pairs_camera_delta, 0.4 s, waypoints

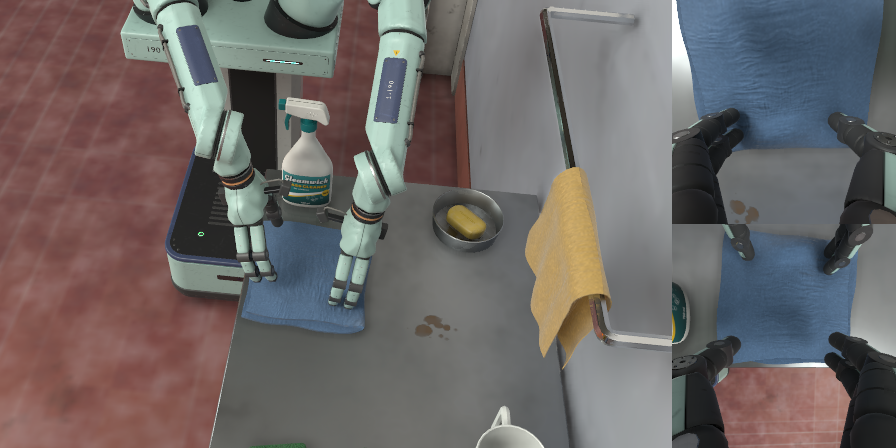R -127 40 1367, 23 67 70, -12 74 -67, 116, tips 0 -69 177, 15 69 178, -15 69 178. L 20 91 1393, -19 63 75, 12 -74 66, 116, tips 0 70 176, 15 -68 178, -15 -69 178. Camera 2033, 5 -64 -77

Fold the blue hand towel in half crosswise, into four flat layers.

R: position x=+12 y=+31 z=+32 rotation rx=-0.4 ry=-1.6 rz=-2.1 grip=+1 thumb thumb_x=+0 thumb_y=+0 thumb_z=+0 index index_x=+0 index_y=+0 index_z=+0 middle middle_x=+0 middle_y=+0 middle_z=+0 | L: position x=+0 y=+1 z=+2 rotation rx=+0.2 ry=+0.0 rz=+0.1 grip=-1 thumb thumb_x=+0 thumb_y=+0 thumb_z=+1 index index_x=+0 index_y=+0 index_z=+0 middle middle_x=+0 middle_y=+2 middle_z=+0
